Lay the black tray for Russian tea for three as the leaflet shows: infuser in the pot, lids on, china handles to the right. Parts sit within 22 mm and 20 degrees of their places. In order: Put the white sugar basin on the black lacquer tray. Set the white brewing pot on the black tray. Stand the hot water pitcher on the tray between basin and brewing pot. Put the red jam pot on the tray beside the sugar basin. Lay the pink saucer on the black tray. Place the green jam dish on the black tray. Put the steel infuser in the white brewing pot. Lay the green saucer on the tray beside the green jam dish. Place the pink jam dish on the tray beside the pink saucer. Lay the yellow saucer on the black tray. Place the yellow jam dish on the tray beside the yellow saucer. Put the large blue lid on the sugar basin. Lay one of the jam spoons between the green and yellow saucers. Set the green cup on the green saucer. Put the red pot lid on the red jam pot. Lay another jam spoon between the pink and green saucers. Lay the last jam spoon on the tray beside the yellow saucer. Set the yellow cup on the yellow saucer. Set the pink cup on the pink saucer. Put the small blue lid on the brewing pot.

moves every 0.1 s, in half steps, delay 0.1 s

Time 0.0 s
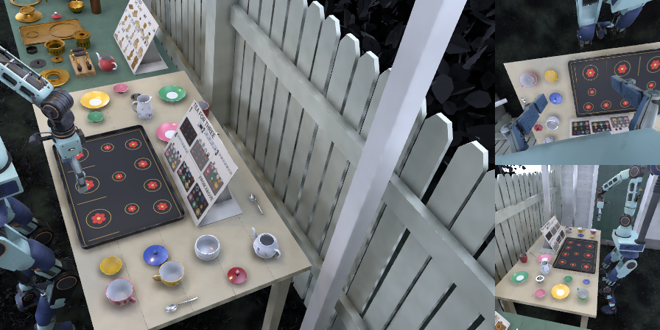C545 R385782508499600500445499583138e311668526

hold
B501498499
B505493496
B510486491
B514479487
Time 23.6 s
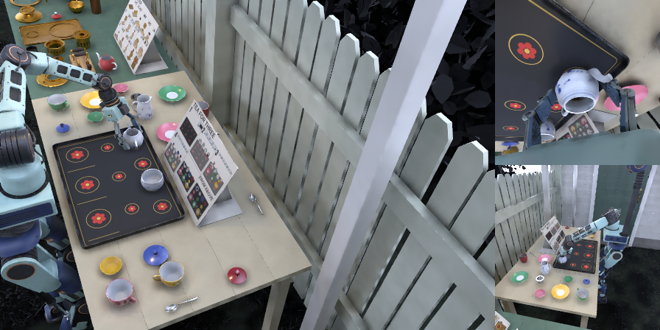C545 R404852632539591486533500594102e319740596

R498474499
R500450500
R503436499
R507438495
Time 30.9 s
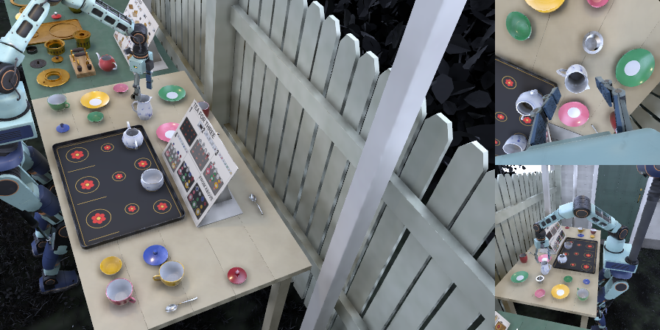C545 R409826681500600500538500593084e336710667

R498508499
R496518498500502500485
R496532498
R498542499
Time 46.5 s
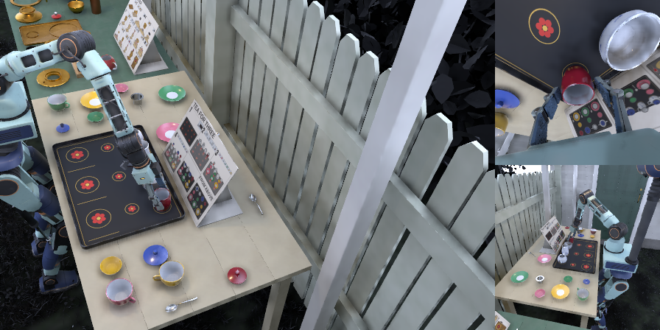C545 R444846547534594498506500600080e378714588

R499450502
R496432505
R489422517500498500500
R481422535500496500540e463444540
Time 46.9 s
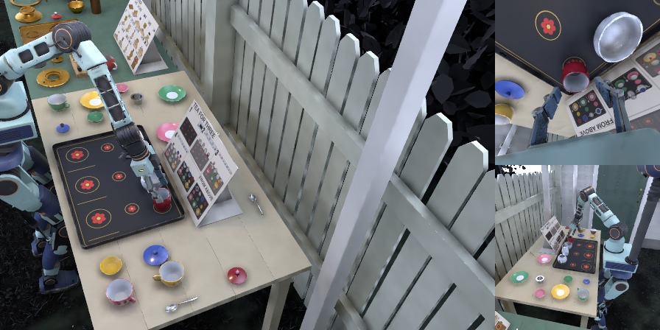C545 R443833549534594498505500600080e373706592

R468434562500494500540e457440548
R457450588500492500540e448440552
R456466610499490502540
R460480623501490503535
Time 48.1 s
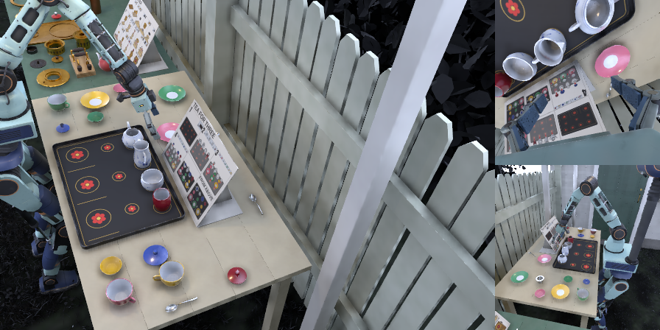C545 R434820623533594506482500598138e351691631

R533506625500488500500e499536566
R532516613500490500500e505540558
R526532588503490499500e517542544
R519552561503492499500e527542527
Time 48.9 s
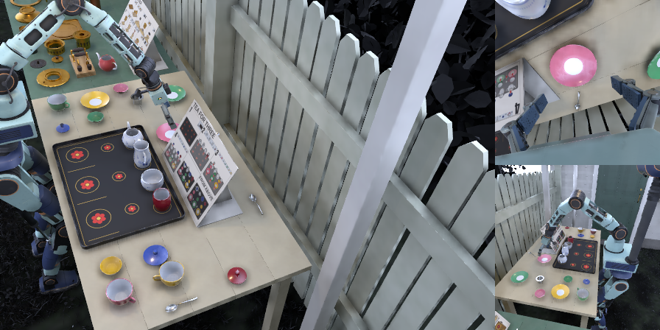C545 R442840653532594510470500595138e359708646

R501556498501496498500
R500532500
R499514497
hold
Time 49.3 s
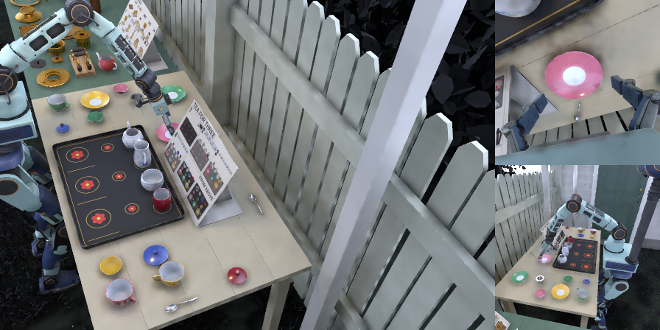C545 R442851653532594510468500595138e366715643

R500500500
hold
R500502500
R501512498
R502524496
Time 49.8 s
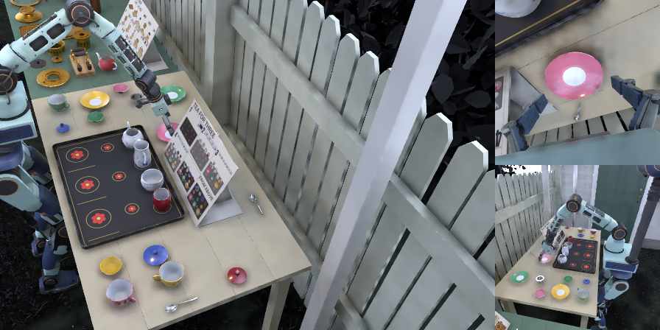C545 R442851653532594511468500595138e367715643

R502534496499500502500
R501540498
R502532501
R500520500
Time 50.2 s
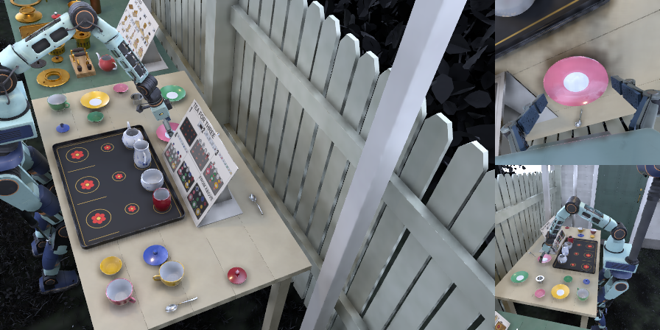C545 R442859652531594510468500595138e370721642

hold
R500502500
hold
R500500500500500500487
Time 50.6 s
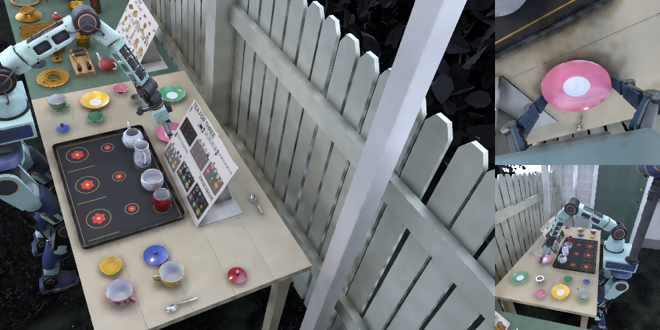C545 R442860652532594510468500595138e371721641

hold
R500500500
hold
hold
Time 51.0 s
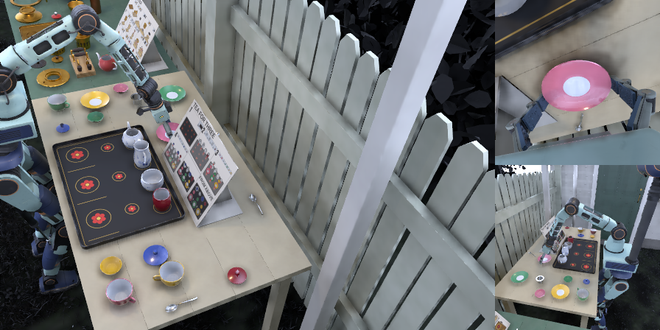C545 R442860652532594510468500595130e371721641

hold
R500502500500500500490
hold
hold
hold
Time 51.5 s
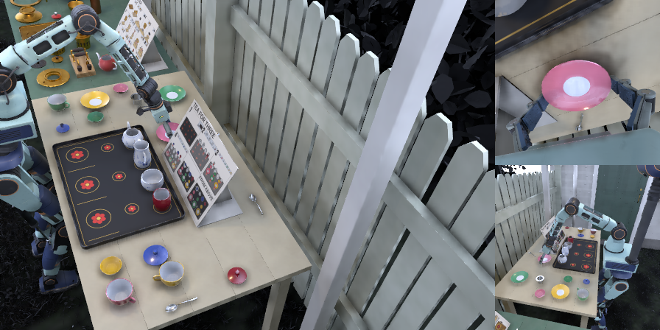C545 R442860652532594510468500595130e371721641

hold
R500492500
R498480499500498500500
R489458499500490500500
R476440499500480500500e479444474
R453428495500466500500e475424450
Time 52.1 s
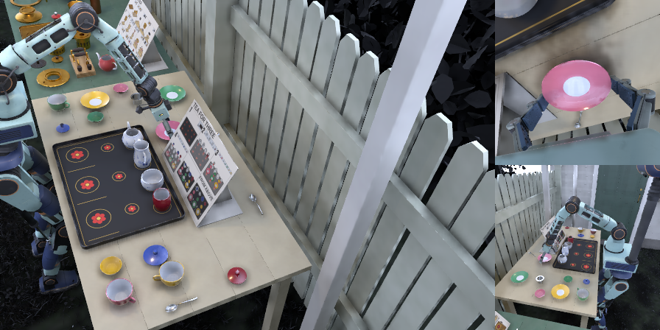C545 R441854652531594512463501593130e368714638

R427426494500452500500e471414426
R409428491500442500500e470414412
R396434490499434502500
R388444488501426503500
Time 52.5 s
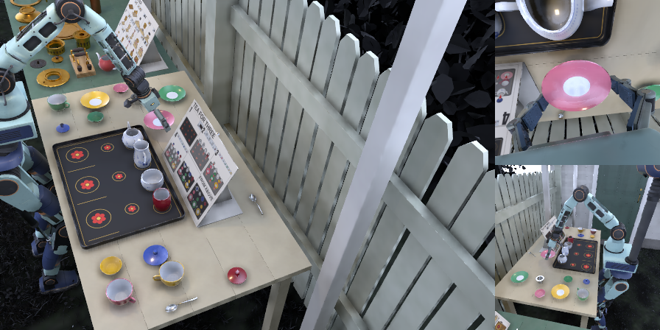C545 R427840651527594521436501577130e364700625

R383454485500422504500
R381468480498420504500
R380484473499418502500
R381496460499418502500
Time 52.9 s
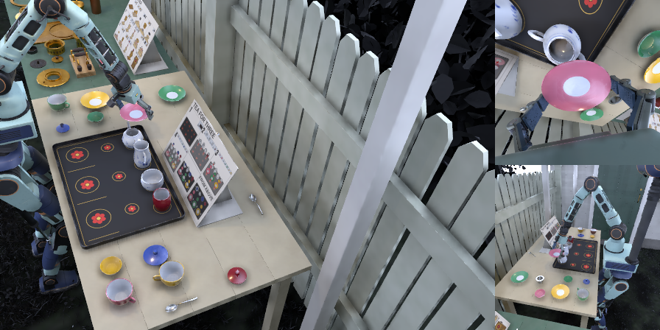C545 R399829647509594532403501524130e354686605

R386504447499416502500e484488459
R396518436499418502500e499500466
R403532429498420504500
R409544422498424504500
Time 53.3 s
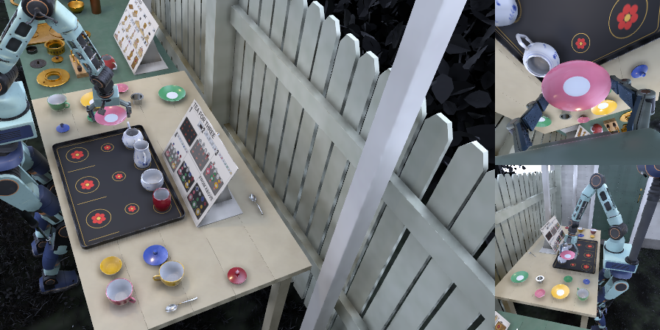C545 R376831635489594531407502463130e353685596

R413554422499428502500
R420560426497434501500
R429560432497442501500e544542479
R438552445497456501500e538540476
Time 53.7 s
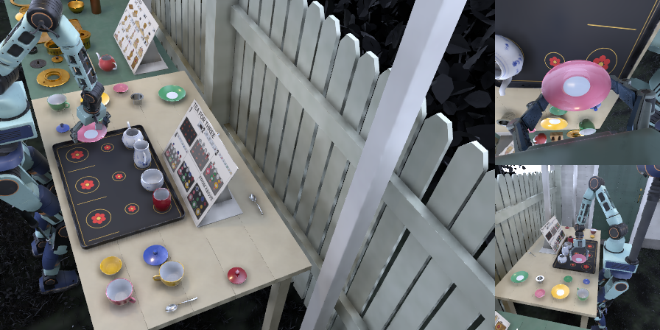C545 R358843619474594522438501421130e361693589

R451542459497468501500e531534486
R466530474497480501500e523524498
R477518487498488499500e514516503
R490508493
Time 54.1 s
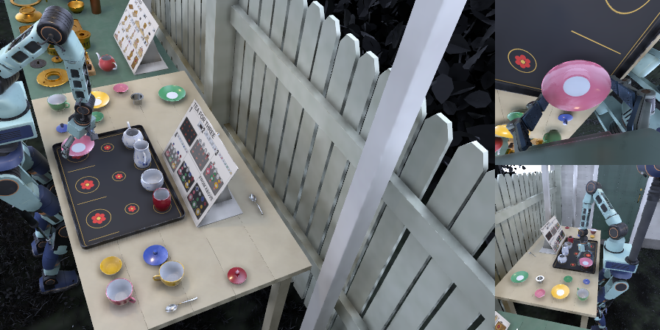C545 R349850612470594516455501411130e366698586

hold
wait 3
R500500500
hold
hold
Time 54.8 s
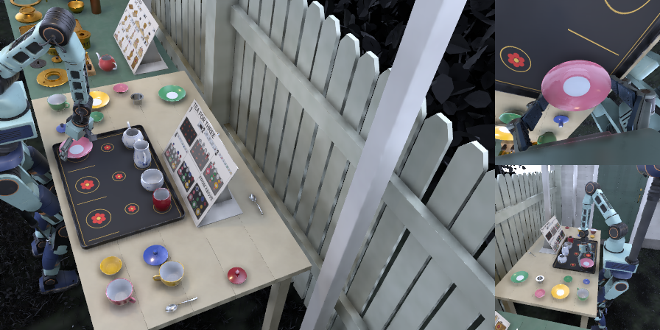C545 R348852611470594514457500410130e366699587

R500510500499500502500
R497520501
R496526503501500503500
R497526501501500503500
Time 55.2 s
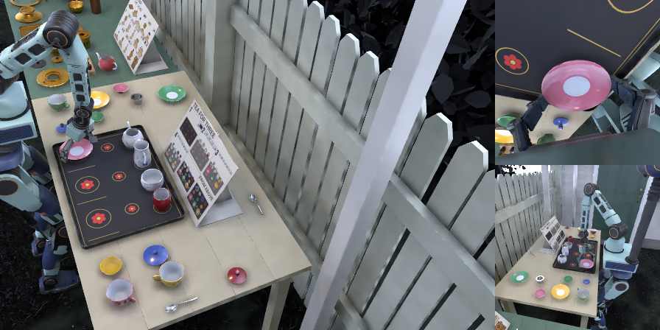C545 R347855611469594514457500410130e370703587

R500522500
R502514501500500500510
R500506500
hold
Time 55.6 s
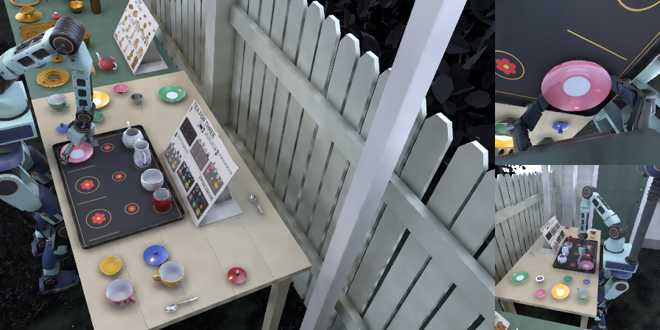C545 R347859611468594515457500410138e373706587

hold
hold
hold
R500490500
R501478503
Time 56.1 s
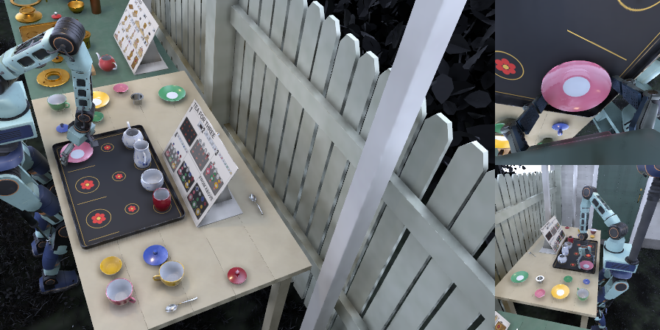C545 R347858611468594515457500410138e373706587

R505466509498502499500
R510460520498508499500
R522464542498520495500
R535470566495532491500
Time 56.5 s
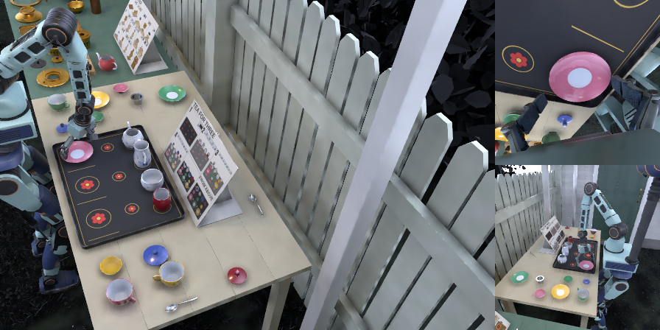C545 R350850616471595515451499413138e366698589

R545476591490546488500
R548480608487558485500
R534488608486562487500
R516494599487558489500
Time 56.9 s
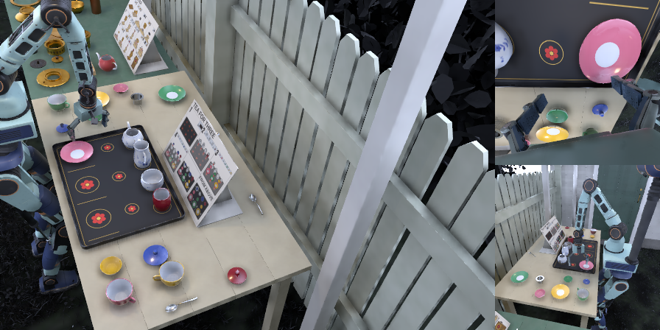C545 R358846634485598515424498435138e362692604

R502498597487554489460
R489500595486552491460e436496627
R480500591485548495460e424502621
R477500584488540497464
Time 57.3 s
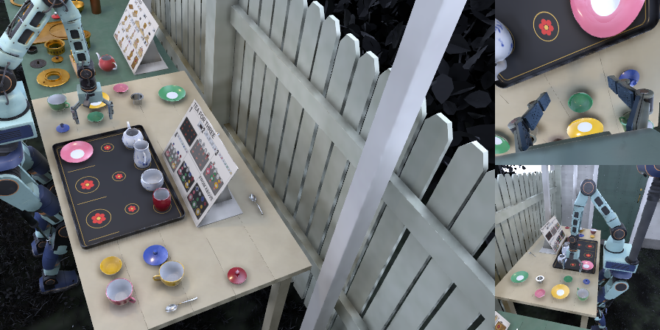C545 R357846657497600506403498474115e347691637

R478500576490534497500
R485500555492522498500
R491500536496512498500
R498500517498506499500
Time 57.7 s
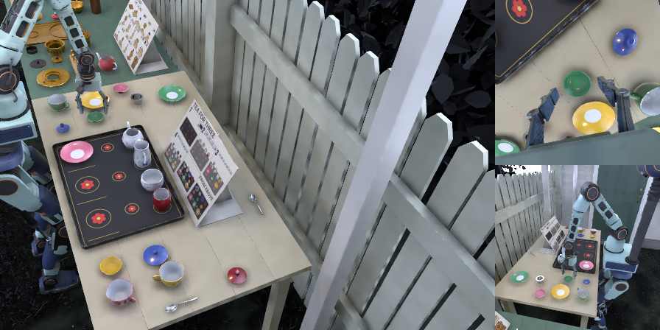C545 R354846668499600500400499492092e335692650

R499500506500502500500
R499500502
hold
R500500500500500500490
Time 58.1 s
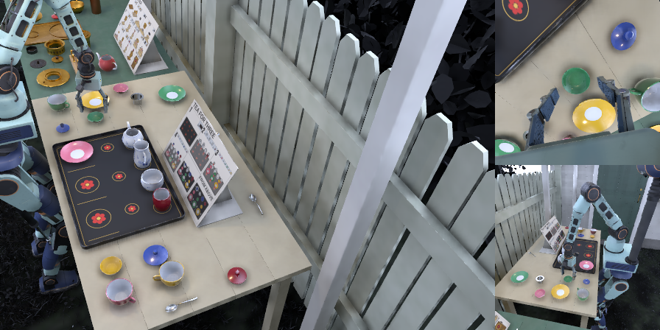C545 R354846670499600500400499494092e333693652

R502508496
R505520494
R504534495
R502542496498500499500
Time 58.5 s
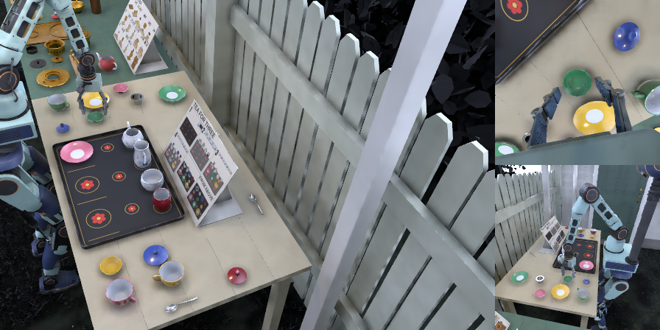C545 R355849669499600500400499494082e335694653

R501536498
R500522500
R500510500
hold
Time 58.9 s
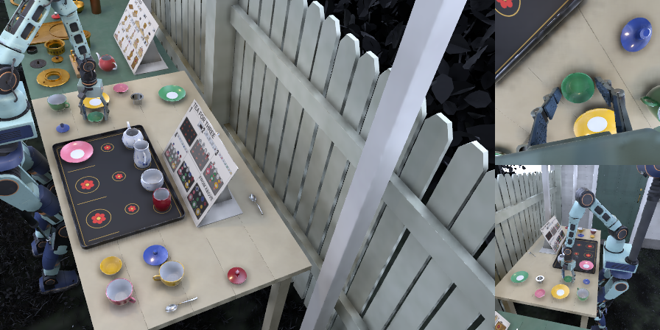C545 R355856669500600499400499494082e339700656

hold
R500500500500500500483
hold
hold
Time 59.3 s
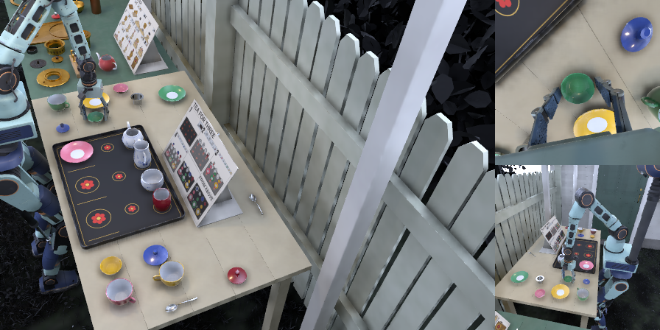C545 R355856669500600499400500494072e339700657

hold
R500500500500500500492
hold
hold
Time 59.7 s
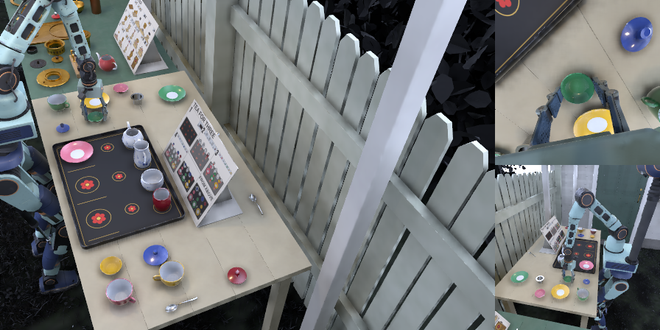C545 R355856669500600499400499494069e339700656

R500490500500500500504
R502478496
R508470484500504500500
R517466466500510500500
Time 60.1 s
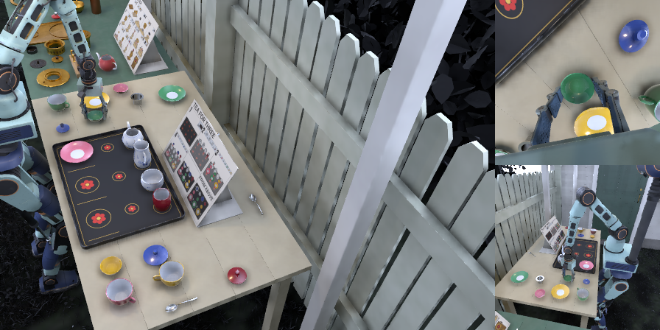C545 R355853668500600499400499494069e338698655

R529468441500520500500
R540472417500528500500
R551476400500538500500
R557480388500546500500
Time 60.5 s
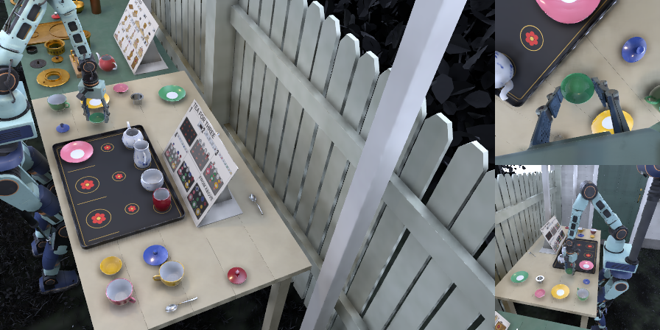C545 R364845651500600500401500515069e343691641

R558486381500554500500
R556492380497556501500e535494437
R557496383497556501500e532500442
R558500381498556499500e535506441
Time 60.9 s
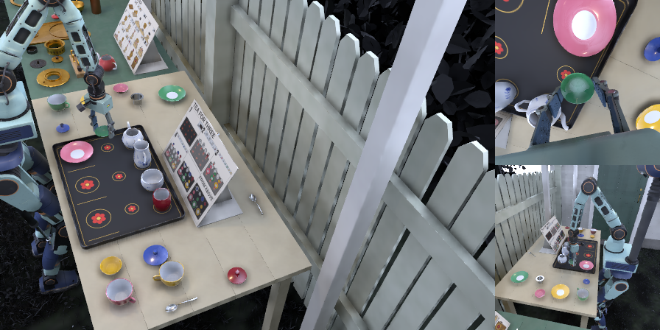C545 R376843626499600500416499554069e352689625

R558504381498556499500
R555506382500554500500
R556510385498550499500
R553512390498544499500
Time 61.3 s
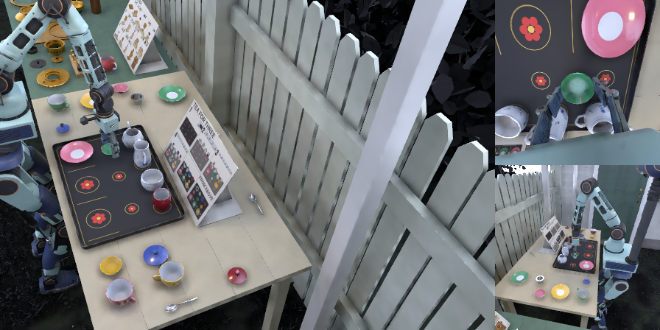C545 R388845600499600501444499583069e360692611

R545512408498534499500
R533510427498524499500
R524506450498516499500
R514502471
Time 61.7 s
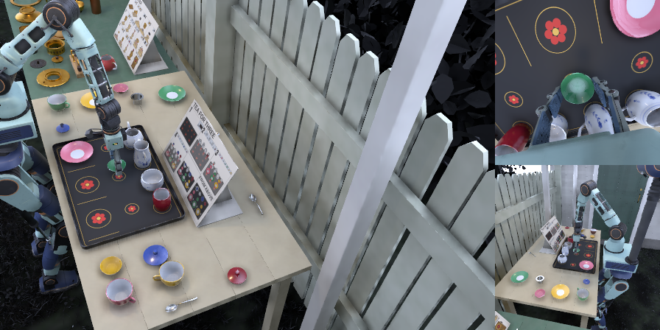C545 R396847584499600500461499592069e366697603

R507500486498504499500
hold
hold
hold
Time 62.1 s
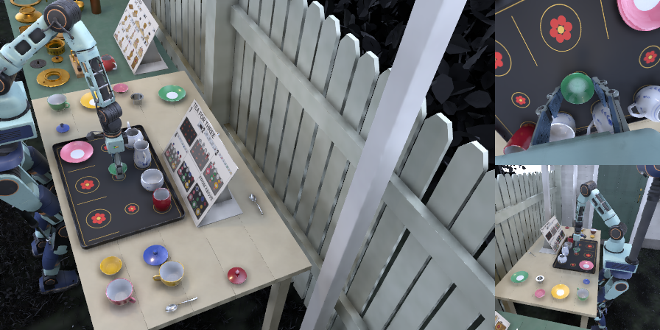C545 R397847582499600500463500593069e366697603

R497510505
R497520507503500499500
R497528505
R498530504
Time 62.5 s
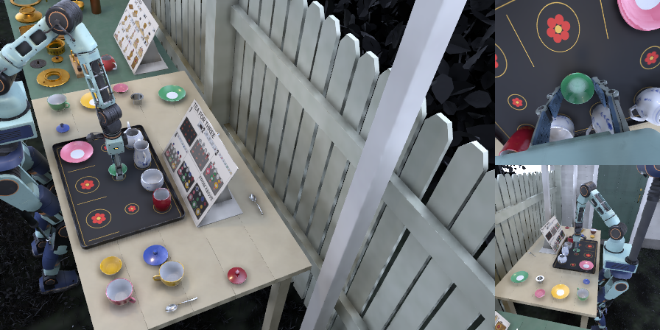C545 R396850583499600500463499593069e367698602

R499524502
R500514500500500500515
R500506500
hold
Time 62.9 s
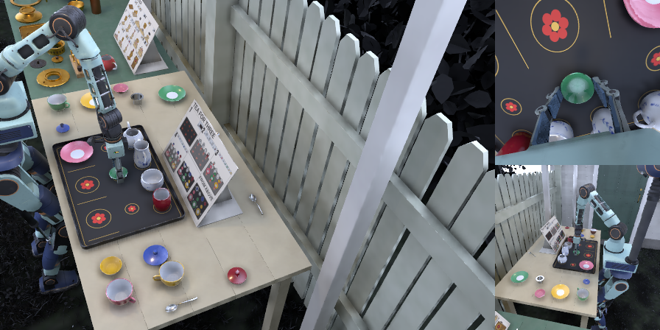C545 R396854584499600501463499593080e370702600

hold
hold
hold
R500490500
R499476502
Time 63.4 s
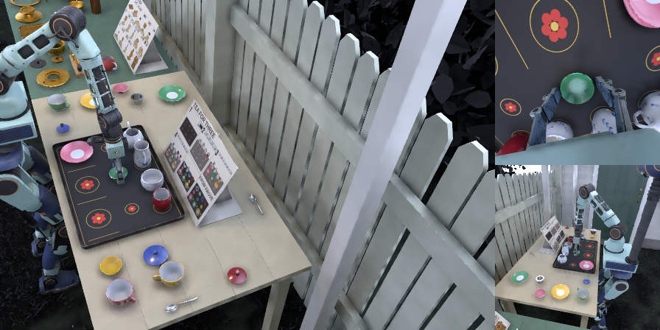C545 R396854584499600501463499593084e370701600

R496462513e474472530
R492452530500498500500e466464543
R482452560
R473458587500498500496
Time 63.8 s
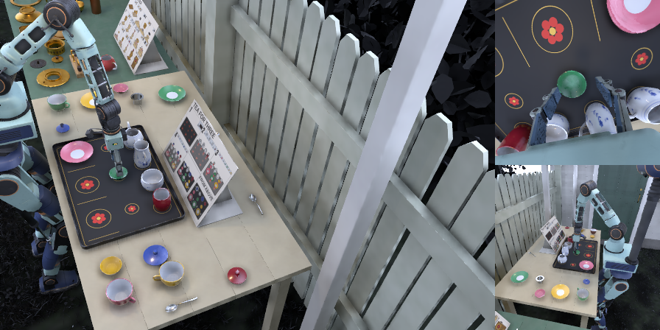C545 R394844590500600501463499593084e363694608

R469462609499496502500
R467466622499496502500
R465470627500496500500
R466474630500496500500
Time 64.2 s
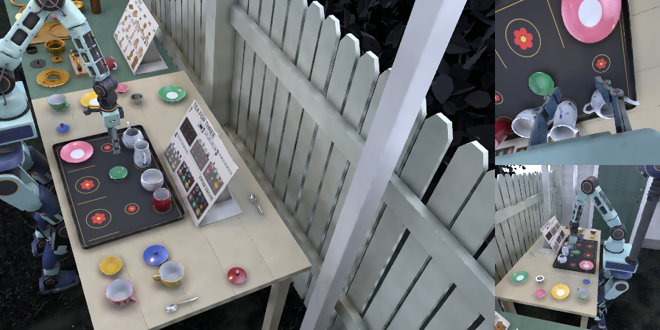C545 R387837616500600500460500592080e350687624

R472480631
R479486634501496503500e447502577
R489490633502494501500
R499492635500494500500
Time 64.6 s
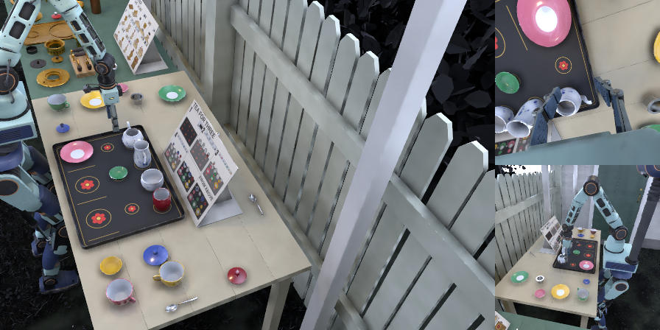C545 R383833644500600500457500590080e338687641

R511498632500496500500
R522506633502496501500
R530514630502496501500
R533520629502496501500
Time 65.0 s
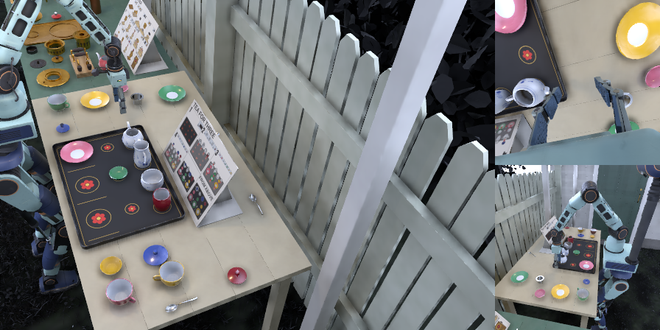C545 R387834672499600499455501589080e335696655

R534524626503496499500
R534526617503496499500e509568555
R528526598503496499500
R520522578
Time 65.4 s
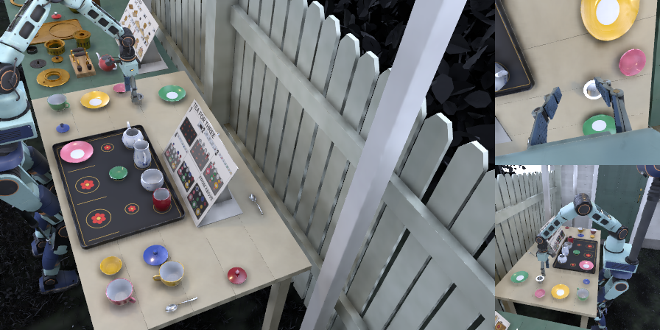C545 R394839697499600498452501588080e336711668

R511514554
R507508532
R502504514
hold
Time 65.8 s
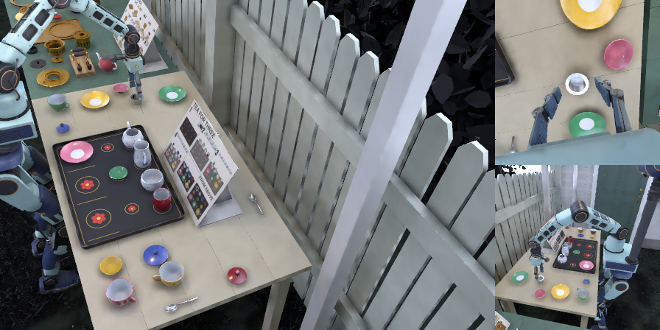C545 R395842706499600499452500588080e337716671

hold
hold
R505508498500500500490
R508518497
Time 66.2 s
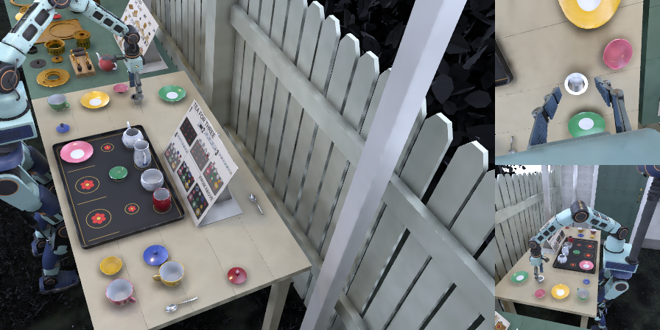C545 R395842705499600500452500588079e338717671

R508528497
R504532497
R501526498
R500516500
